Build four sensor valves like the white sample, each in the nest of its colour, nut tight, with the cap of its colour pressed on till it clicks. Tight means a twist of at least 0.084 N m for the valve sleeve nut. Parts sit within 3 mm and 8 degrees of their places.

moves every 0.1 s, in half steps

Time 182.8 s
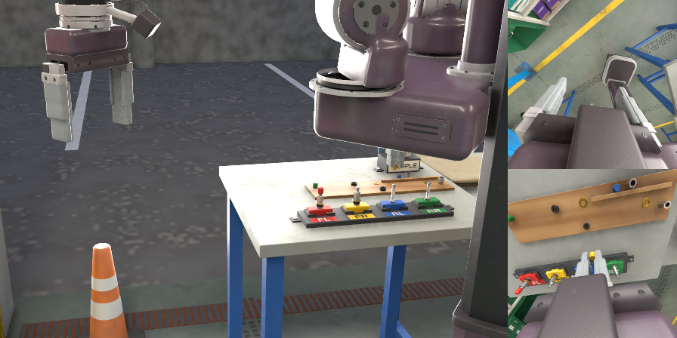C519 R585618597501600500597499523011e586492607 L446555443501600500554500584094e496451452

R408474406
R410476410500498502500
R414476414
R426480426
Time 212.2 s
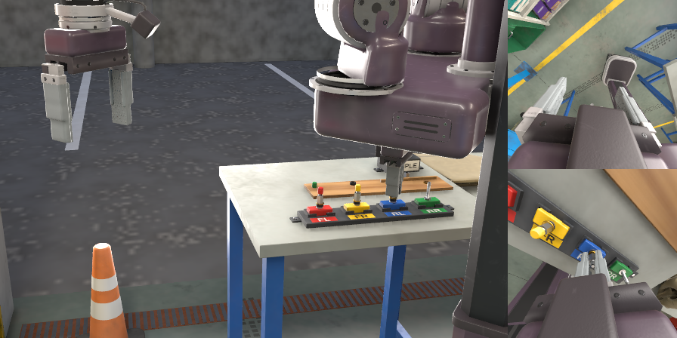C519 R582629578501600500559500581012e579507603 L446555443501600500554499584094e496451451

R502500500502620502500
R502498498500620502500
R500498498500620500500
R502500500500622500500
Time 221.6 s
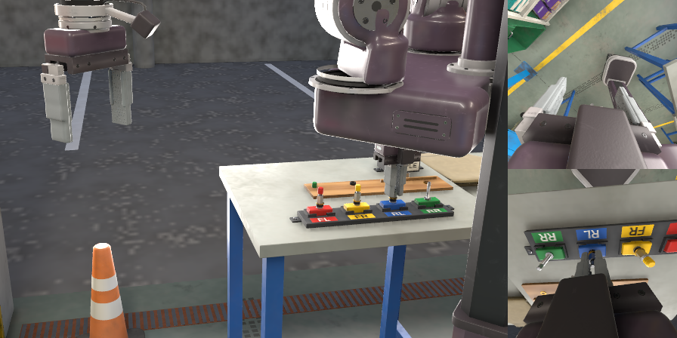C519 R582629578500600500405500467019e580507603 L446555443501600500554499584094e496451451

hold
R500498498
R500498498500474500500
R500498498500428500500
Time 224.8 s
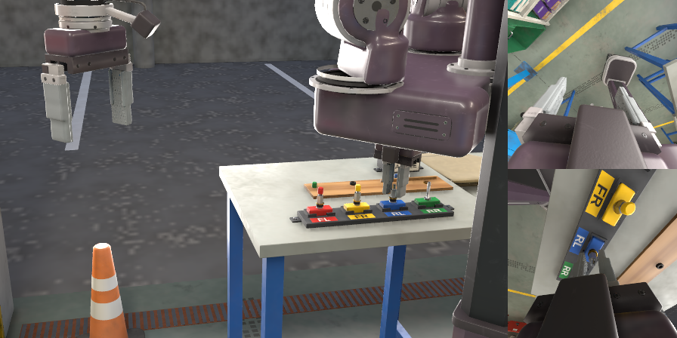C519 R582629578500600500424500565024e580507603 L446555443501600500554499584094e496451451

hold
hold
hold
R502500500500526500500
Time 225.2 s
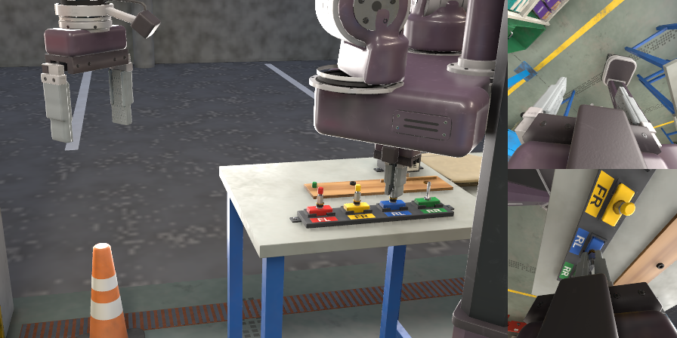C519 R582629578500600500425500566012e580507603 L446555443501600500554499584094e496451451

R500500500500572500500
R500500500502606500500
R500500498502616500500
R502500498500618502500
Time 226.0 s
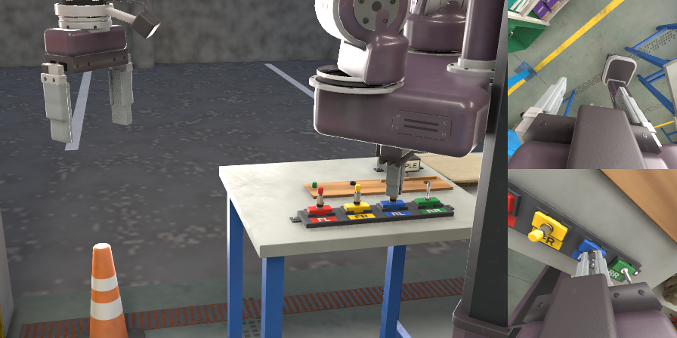C519 R582629578501600500564500577012e579507603 L446555443501600500554499584094e496451451

R500500500502618502500
R502500500502620502500
R502500500500618502500e500504504
R502500500500618500500
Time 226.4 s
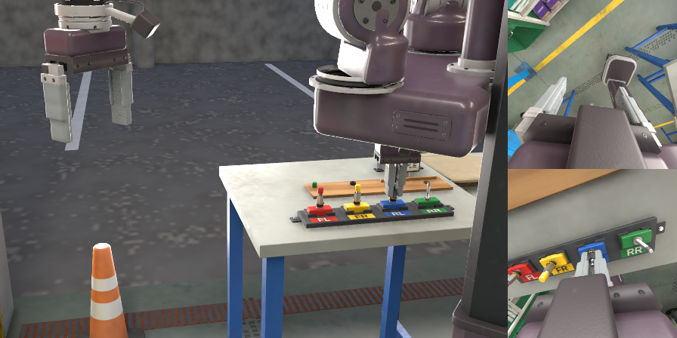C519 R582629578500600500600500500012e580507603 L446555442501600500554499584094e496451451

R502500500500620500500
R502500500502620500500
R502500500502618500500
R502500500502618500500
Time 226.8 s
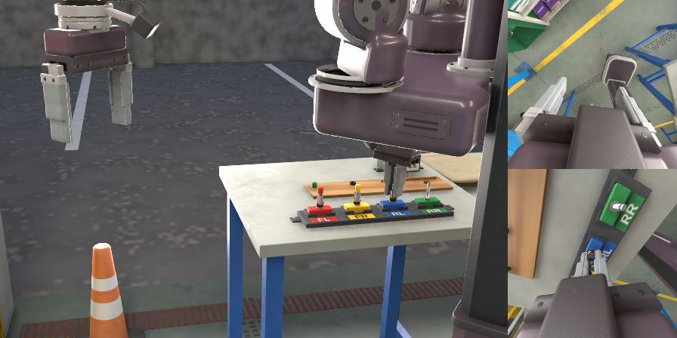C519 R582629578500600500564500423012e580507603 L446555443501600500554499584094e496450451

R502500500502618500500
R502500498502618500500
R502500498502620500500
R502500498500618500500
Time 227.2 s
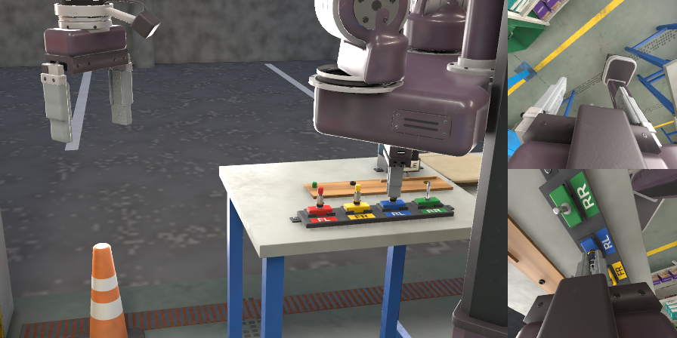C519 R582629578500600500482500402012e580507602 L446555443501600500554499584094e496450451

R502500500500618500500
R502500500500618500500
R502500498502618500500
R502500498502594500500
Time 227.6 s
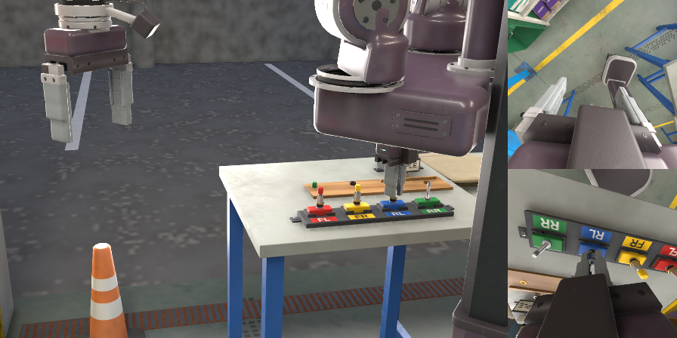C519 R582629578500600500413500451012e580507602 L446555443501600500554499584094e496450451

R502500498500546500500
hold
hold
R502500498500500500512
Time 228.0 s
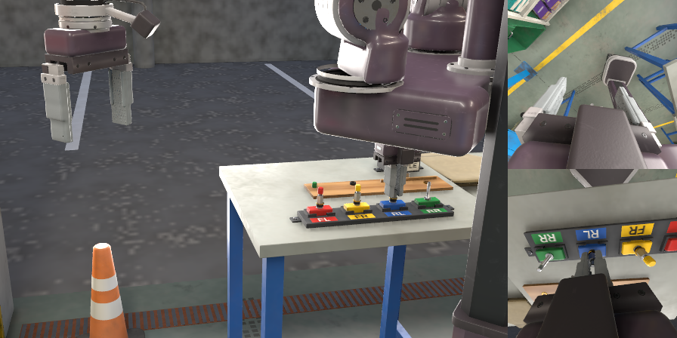C519 R582629578500600500405500469012e580507602 L446555443501600500554499584094e496450451

hold
hold
hold
R500498500500492500500
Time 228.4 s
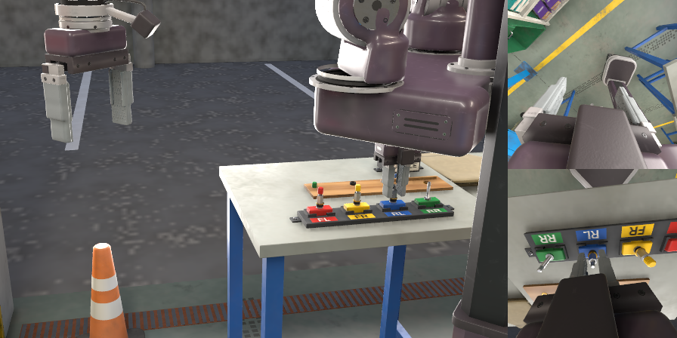C519 R582629578500600500405500469024e580507602 L446555443501600500554499584094e496450451

R500498500500452498500
R502500500500408498500
R502500500500386500500
R500498500498382500500
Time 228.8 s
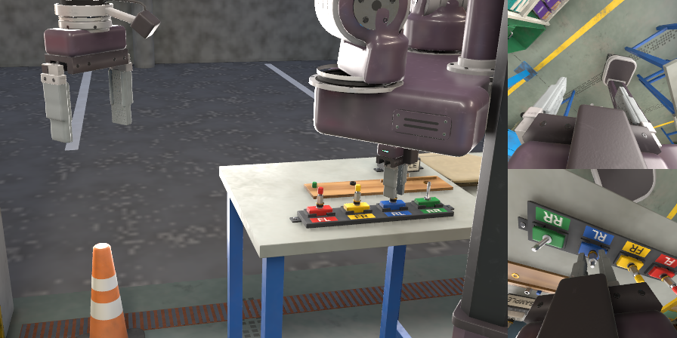C519 R582630578500600500435500424024e580507602 L446555443501600500554499584094e496450451

R500498500498380500500
R502500498500380500500
R502500498500382500500e500504508 Le500502500
R502498500500384498500
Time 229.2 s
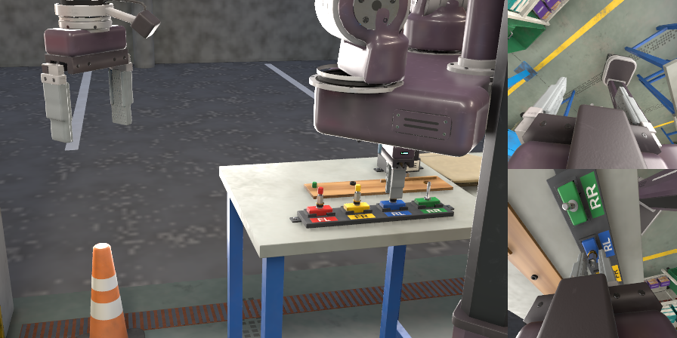C519 R582629578500600500517500401024e580507603 L446555443501600500554499584094e496451451

R500498500500380498500
R500500500498380500500
R502500498498382500500
R502498500500382500500
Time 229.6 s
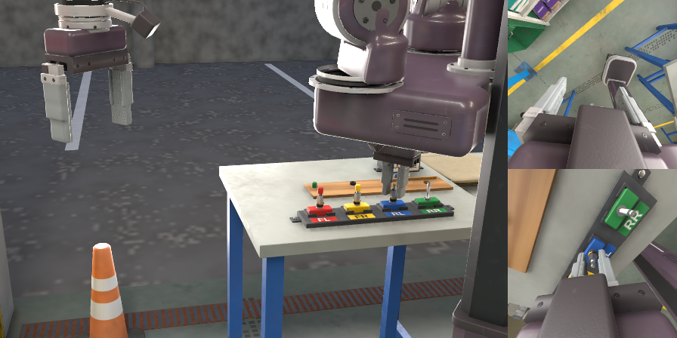C519 R582630578500600500587500450024e580507603 L446555443501600500554499584094e496451451

R502498500500382498500
R500500500500382498500
R500500498498382498500
R502498498498382500500
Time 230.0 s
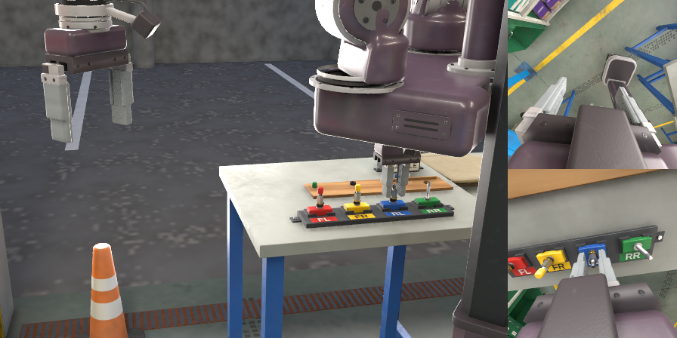C519 R582630578500600500594500534024e579507603 L446555443501600500554499584094e496451451

R502498500500382500500
R502498500500382500500
R502500498500382498500
R500500498500382498500
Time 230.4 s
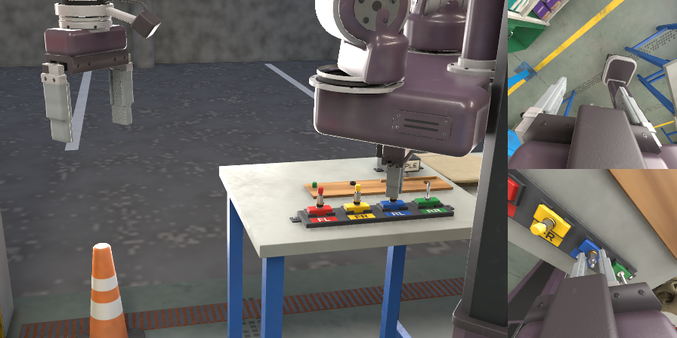C519 R582629578500600500535500594024e580507603 L446555443501600500554499584094e496451451

R500500500500382498500
R500498500500382500500
R502498500500382500500
R502498500500390498500
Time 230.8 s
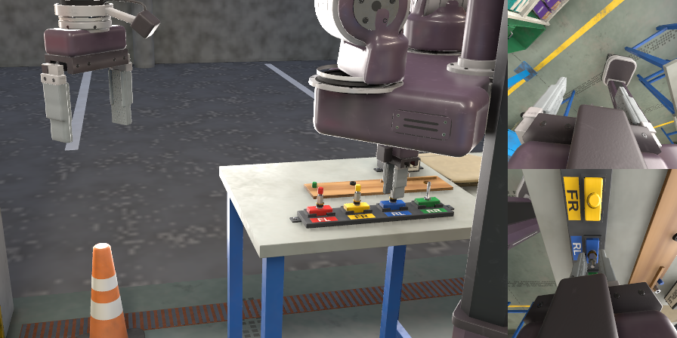C519 R582629578500600500450500587024e580507603 L446555443501600500554499584094e496451451

R502500498500430498500
hold
R500498500500496500500
R500498500
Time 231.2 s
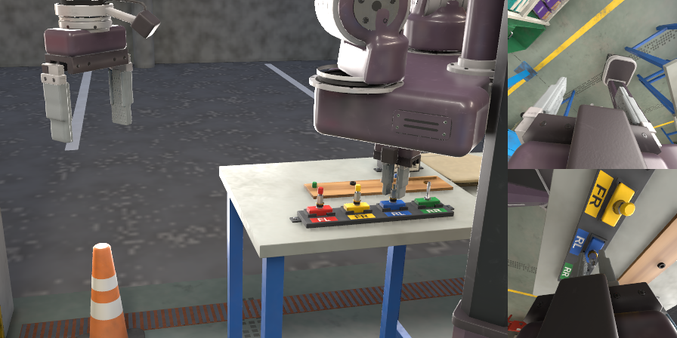C519 R582629578501600500426501567024e579507603 L446555443501600500554499584094e496451451

R502500500500500500476
R502500498
hold
hold
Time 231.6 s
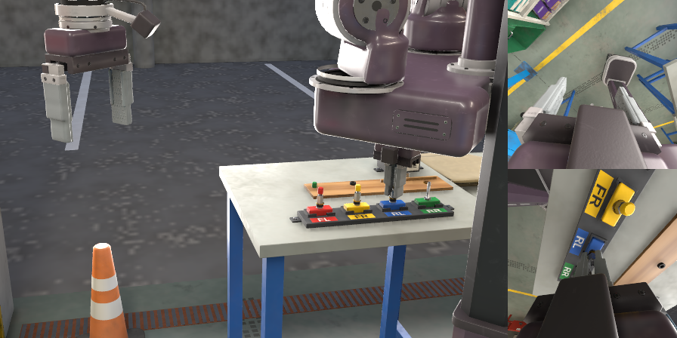C519 R582630578501600500426501567012e579507603 L446555443501600500554499584094e496451451

R500498500500508500500
R500498500500546502500
R500498500500588502500
R502500498500608500500
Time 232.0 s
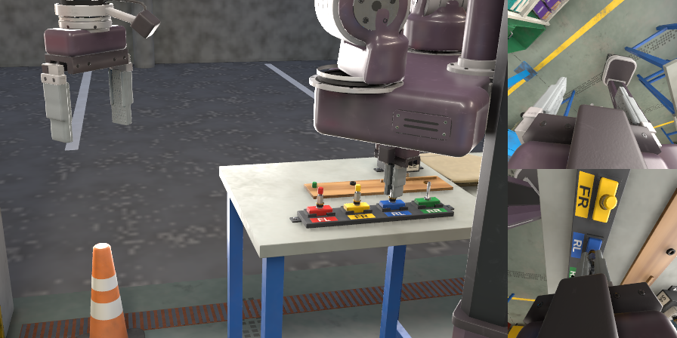C519 R582629578500600500451500587012e579507603 L446555443501600500554499584094e496451451

R502500498502614500500
R500498500502614500500
R500498500500614502500
R500498500500612502500
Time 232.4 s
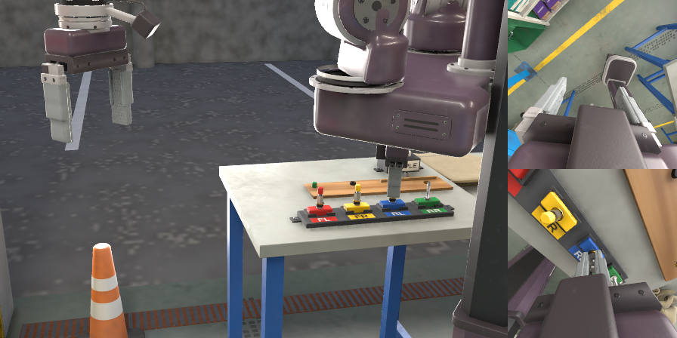C519 R582629578501600500532500595012e579507603 L446555443501600500554499584094e496451451

R502498500502612502500
R502500500502614500500
R502500500500614502500
R500498500500614502500
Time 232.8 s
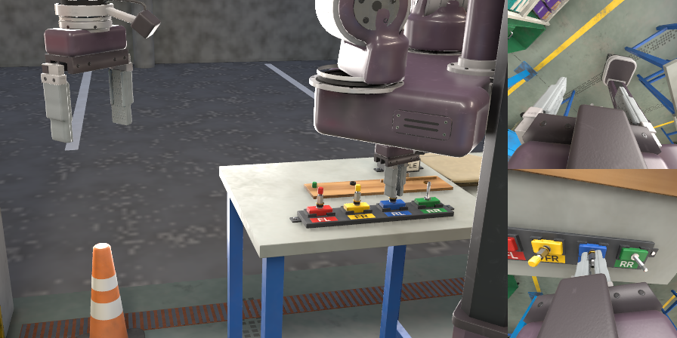C519 R582630578500600500592500540012e579507603 L446555443501600500554499584094e496451451

R500498500502612500500
R500498500502612500500
R502500500502614502500
R502500502502614502500
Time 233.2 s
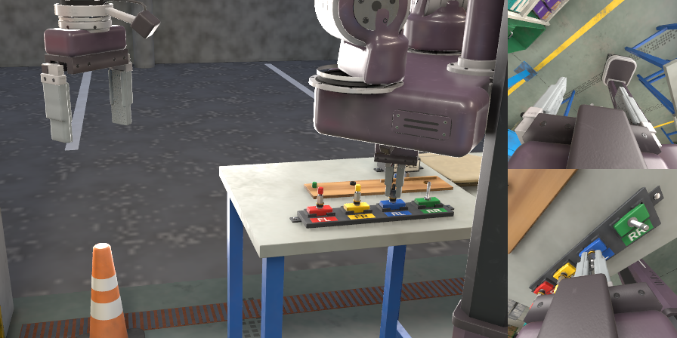C519 R582629577500600500591499459012e579507602 L446555443501600500554499584094e496451451

R502498500502614500500
R502498500502612500500
R502498500502614502500e502502504
R502498500502614502500
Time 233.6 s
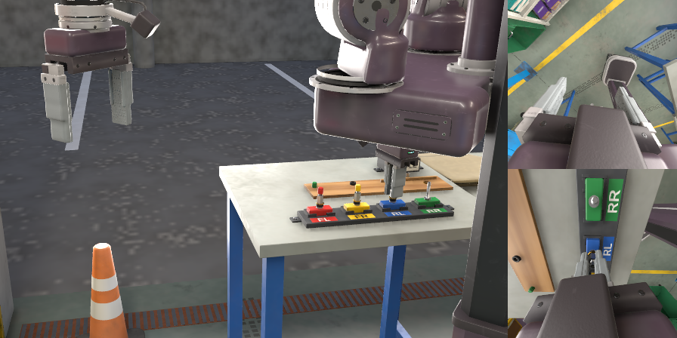C519 R582629578501600500532500405014e579507603 L446555443501600500554499584094e496450451

R500498500500608502500
R500498500500568500500
R500500500500526500500
hold
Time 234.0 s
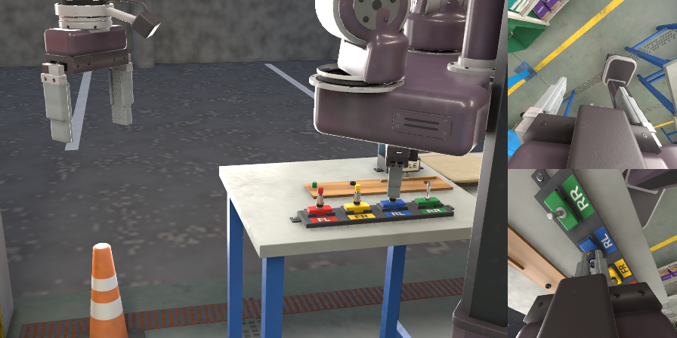C519 R582629578501600500480500402013e579507603 L446555443501600500554499584094e496450451

R502498498
R502498498500498500511
hold
hold
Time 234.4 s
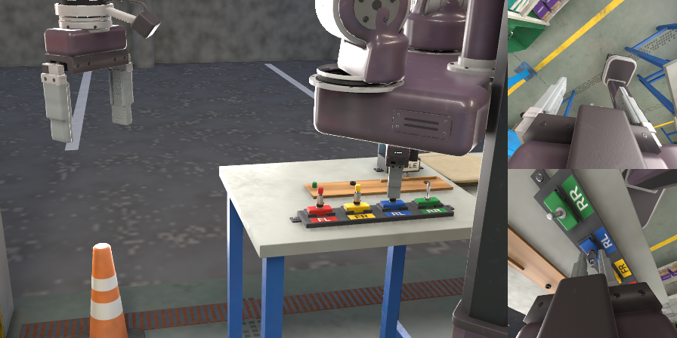C519 R582629578501600500481500402024e579507603 L446555443501600500554499584094e496450451

hold
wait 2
R502480500
R502458502500498500500
R506434518502480500500
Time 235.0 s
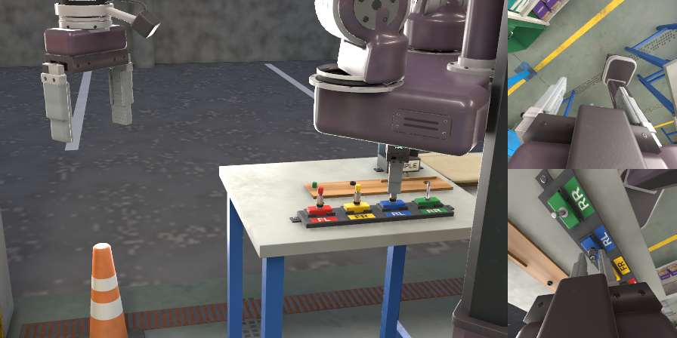C519 R582625578501600500481500402024e579503602 L446555443501600500554500584094e496450451

R513424536500456500500
R522456563498426500500
R528502589498402500500
R533532611500402500500
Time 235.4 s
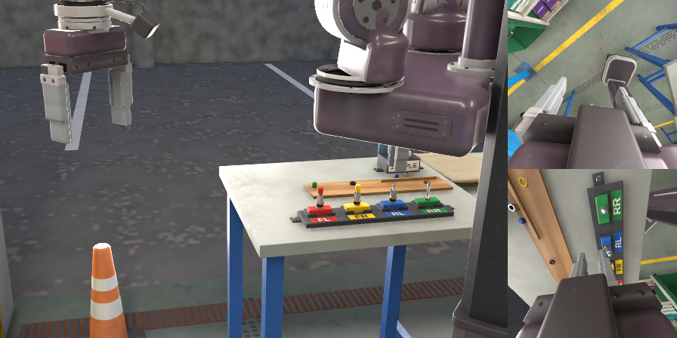C519 R586617590500600500531500405024e586491603 L446556442501600500554499584094e496450451

R535542619500418500500
R537544619500444500500
R535540613500466500500
R530534597502480500500
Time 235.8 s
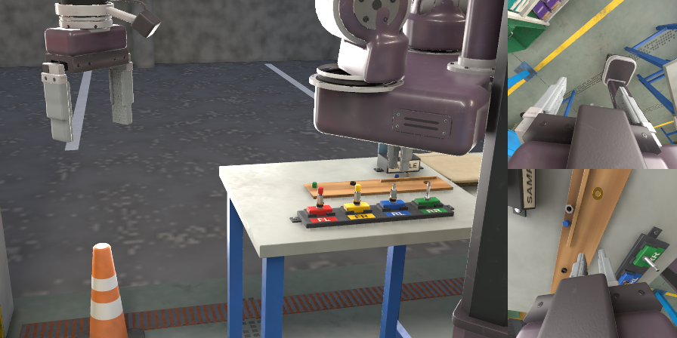C519 R594627615500600499569499428024e592500608 L446555443501600500554499584094e496450451

R524526579502486500500
R515516554502488500500
R509510532502490500500
R504504514
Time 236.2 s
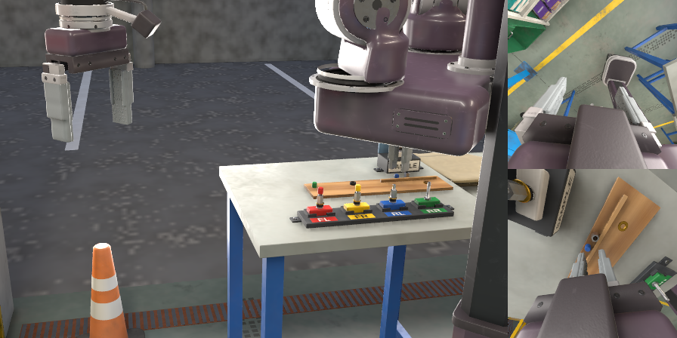C519 R597631628500600499576500435024e594506611 L446555443501600500554500584094e496450451

hold
hold
hold
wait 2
R500498496
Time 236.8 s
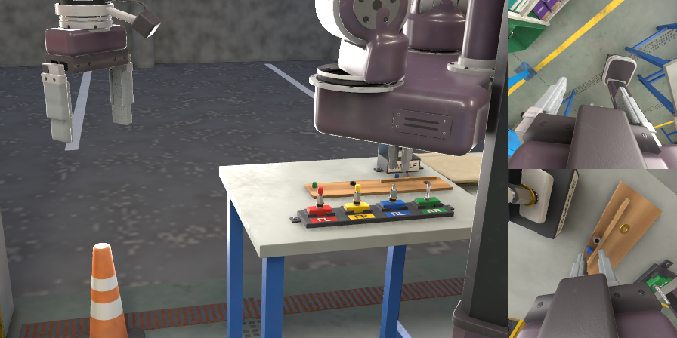C519 R598632628500600500576500435024e594506611 L446555443501600500554500584094e496450451

hold
hold
hold
R498510506500512500500 Le508508502
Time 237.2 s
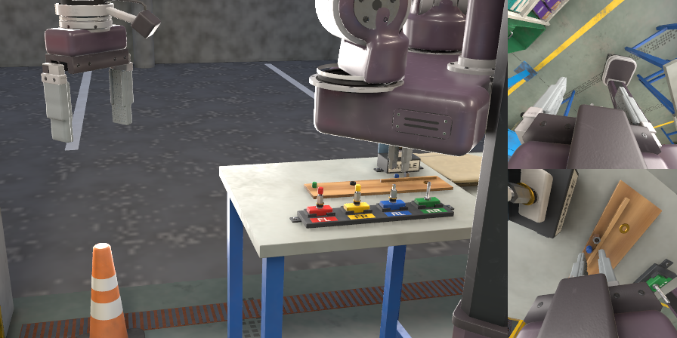C519 R597632628500600500576500435024e594506611 L446555443501600500554500584094e496450451

R496520512500524500500
R498524508500518500500
R500518504
R502512498502502500500
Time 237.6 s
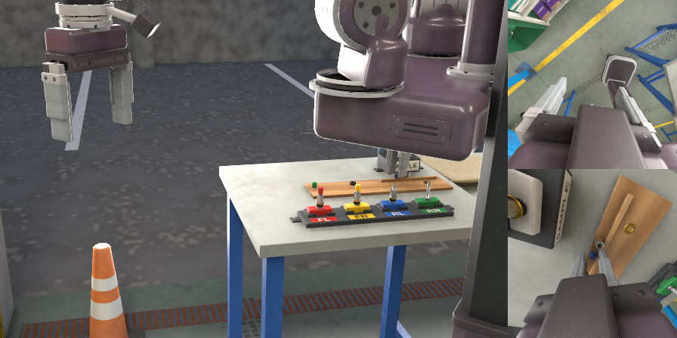C519 R597637630500600500568500427024e594512612 L446555443501600500554500584094e497451452

hold
hold
R500498498
R500498498500500500476
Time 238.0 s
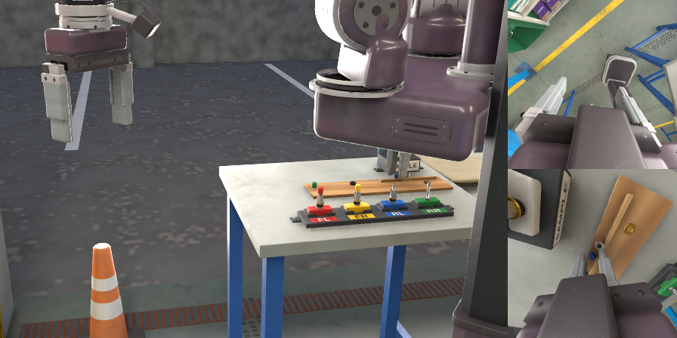C519 R597637630500600500568500427024e594512612 L446555443501600500554500584094e497451452

hold
hold
hold
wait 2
R500482498
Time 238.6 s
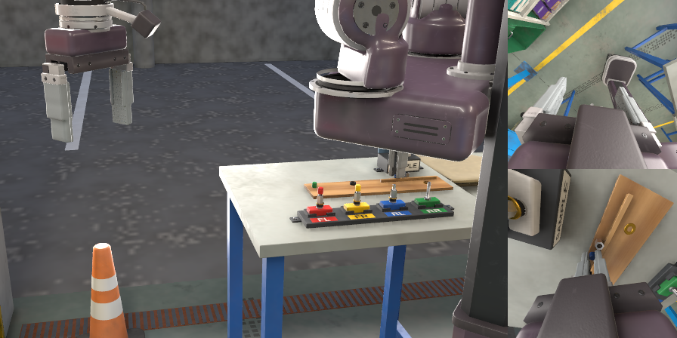C519 R597636630500600500568500427011e594512612 L446555443501600500554500584094e497451452

R498464492500498500500
R491448466500494500500
R482442432500490500500
R476448405498486500500
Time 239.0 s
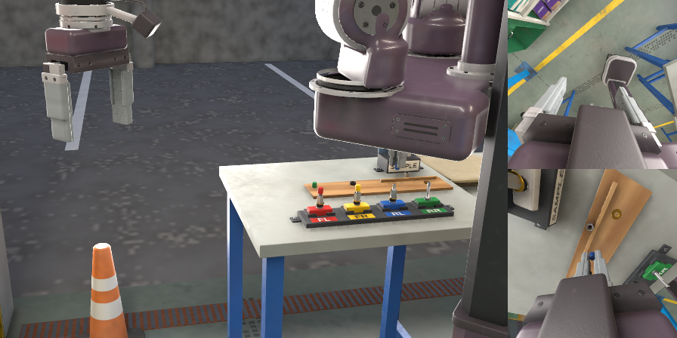C519 R594626621500600501572501430011e593501609 L446555443501600500554500584094e497451452

R471456387498484500500e482448484 Le500502500
R469460381498482500500
R469462383498482500500
R469464385498482500500
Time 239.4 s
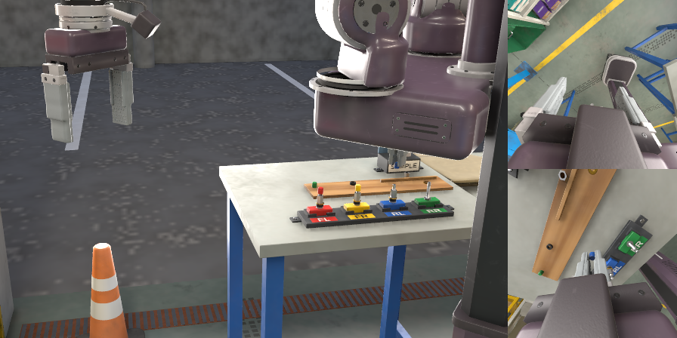C519 R587617597500600501580500440011e588491605 L446555443501600500554500584094e497452452

R471466391498482500500
R476472405498486502500
R480480424498488502500
R489498454
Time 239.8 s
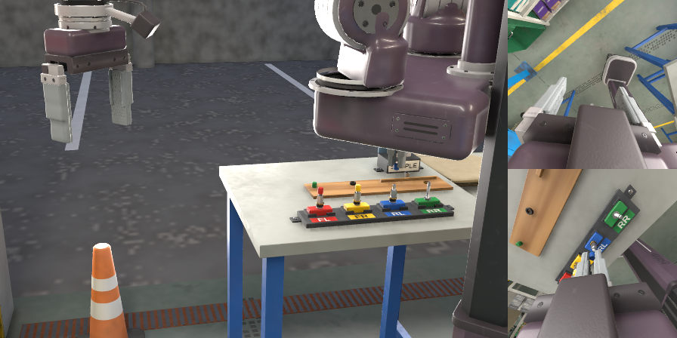C519 R582612579500600500586500449011e581488601 L446555442501600500554500584094e497452452

R496512482500498500500
R500512496
hold
hold
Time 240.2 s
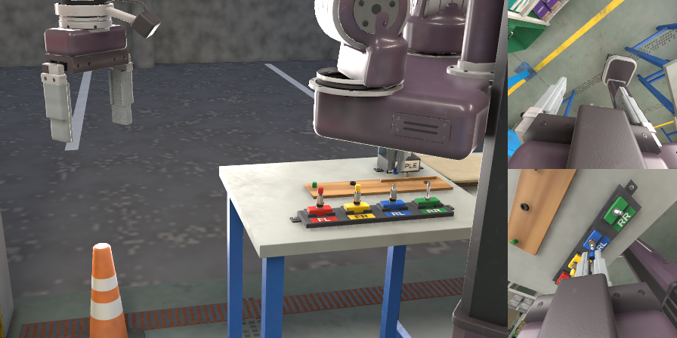C519 R582614578500600500586500449011e580491601 L446555443501600500554500584094e497452452

hold
R500514496
R500528496
R500530498
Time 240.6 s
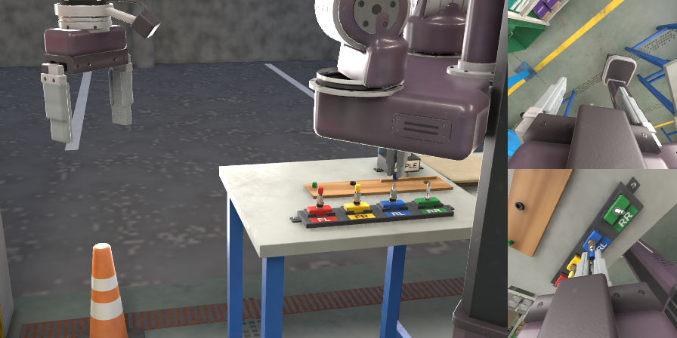C519 R582618577500600500586500449011e580494602 L446555442501600500554499584094e497452452

R502522500
R502518500
R500514498
R500512498
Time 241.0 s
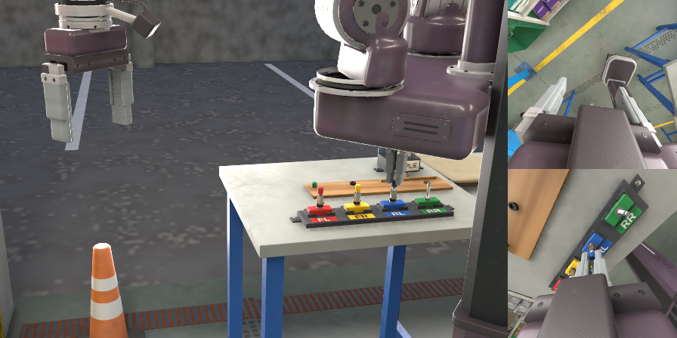C519 R582622577500600500586500449011e580499603 L446555443501600500554499584094e497452452

R502512500
R502510500
R502510498
hold
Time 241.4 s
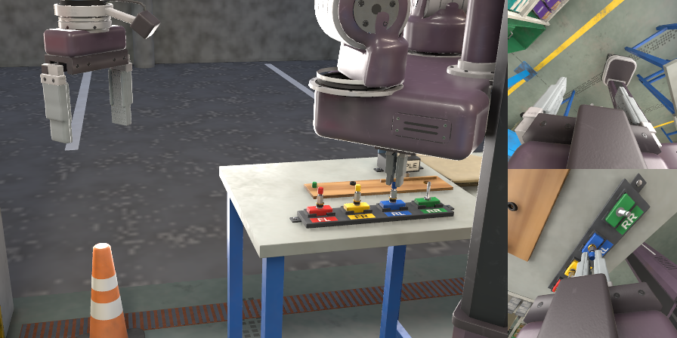C519 R582623577500600501586500449012e580501603 L446555442501600500554499584094e497452452

R502508500
R502502500
R502498500
R502492500
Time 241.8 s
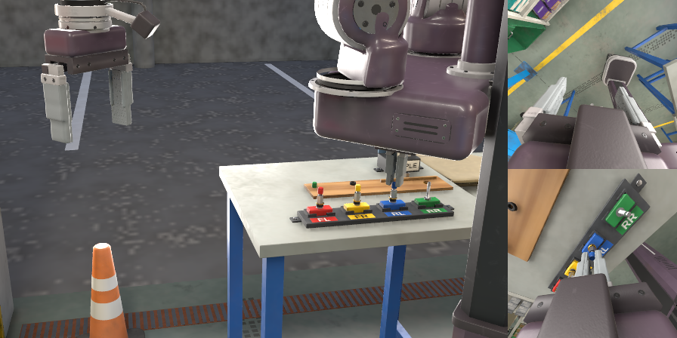C519 R582623578500600500586500449011e580501603 L446555443501600500554499584094e497452452

R500490498
R500492498
hold
hold
hold
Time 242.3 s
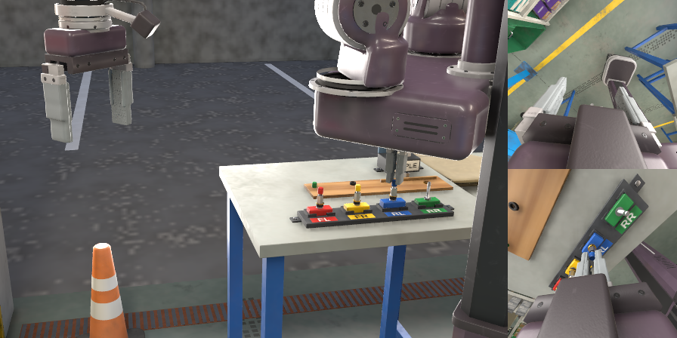C519 R582621577500600500586500449011e580499603 L446555443501600500554499584094e497452452

R502504500
R502508500
hold
hold
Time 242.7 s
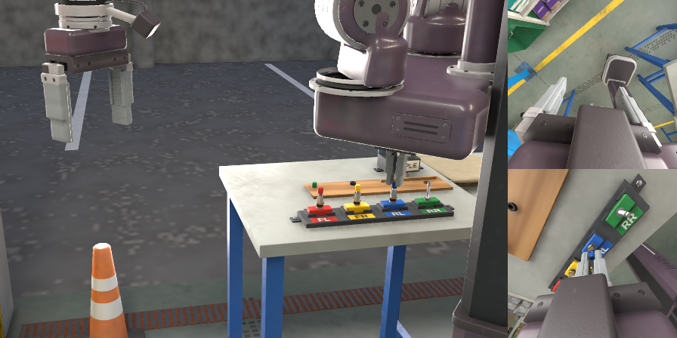C519 R582623578500600500586500449011e580500603 L446555443501600500554499584094e497452452

hold
R500498498500500500512
hold
hold
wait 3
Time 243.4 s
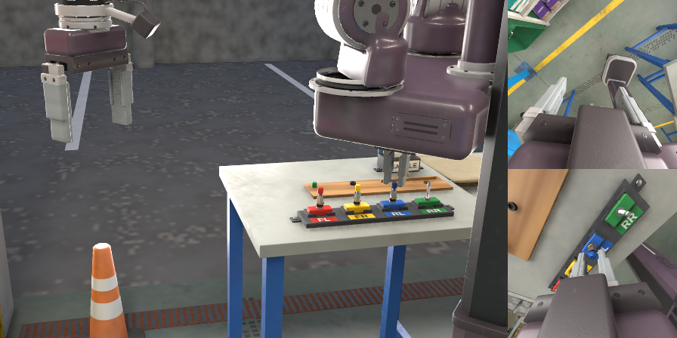C519 R582622577500600500586500449023e579500603 L446555443501600500554499584094e497452452

R502484500
R498470506500496500500
R487476536500480500500
R472494571500462500500
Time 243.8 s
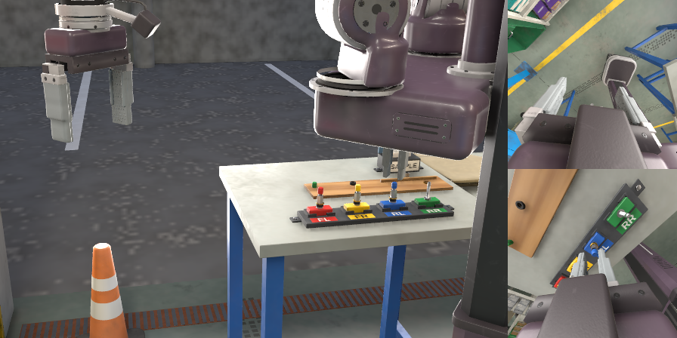C519 R581618581500600500589500454023e578495603 L446555442501600500554500584094e497452452

R462518595500450500500
R457534605500444500500
R457540607500444500500
R461538601500448500500
